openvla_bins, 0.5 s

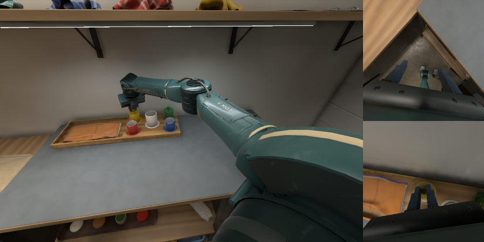R -256 -66 744, -26 41 88, 86 -31 40, 15. L -437 256 236, -9 74 67, 74 -39 54, 80. Base. Head -42 36. Camera 485, 0 -81 -59

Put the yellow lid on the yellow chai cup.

128 129 129 128 128 128 64 128 128 128 128 128 128 184 128 128 128 128 128
